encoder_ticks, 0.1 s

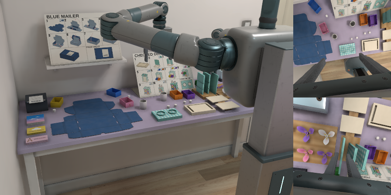R joints 85 30 -91 72 -91 83 -140, 732 -211 150, 0 4 -100, -4 100 4, 30. L joints 104 49 -89 113 -77 97 -116, 545 257 337, 0 0 -100, 0 -100 0, 128. Torso joints 761. Base. Camera -877 820 762, 87 -30 -39, -33 -95 1
3017,2385,1007,2863,1011,2997,454,30,3232,2608,1033,3328,1170,3150,730,128,761,0,0,2048

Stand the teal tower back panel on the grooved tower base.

2999,2383,1003,2859,1000,2978,453,30,3232,2608,1033,3329,1170,3150,730,128,761,0,0,2048
